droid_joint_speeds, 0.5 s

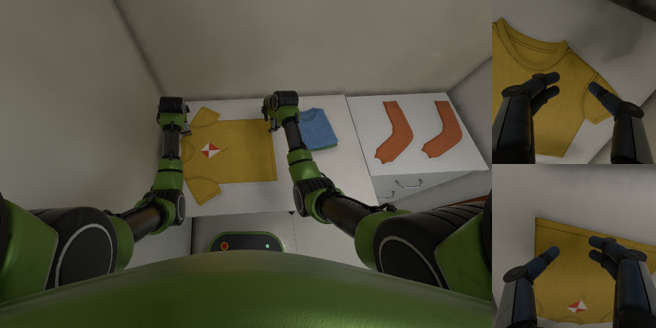R joints -10 20 76 10 -58 165, 649 -108 853, -1 0 -100, -92 -38 1, 43, tips 0 -30 145, 12 30 147, -12 30 147. L joints 4 15 83 -9 -59 -166, 631 270 853, 1 0 -100, 96 27 1, 42, tips 0 30 146, 12 -29 147, -12 -29 147. Torso joints 675. Base. Camera 94 0 1657, 40 0 -92, 0 -100 0

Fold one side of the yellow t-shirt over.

[0.00, -0.01, 0.01, 0.00, 0.00, 0.01, 0.66, 0.000, 0.000, 0.000, 0.000, 0.000, 0.000, 0.000, 0.000, 0.000, 0.00, -0.01, 0.02, 0.00, -0.01, -0.01, 0.67, 0.000, 0.000, -0.002, 0.000, 0.000, 0.000, 0.000, 0.000, 0.000, 0.000, 0.000, 0.000, 0.000]
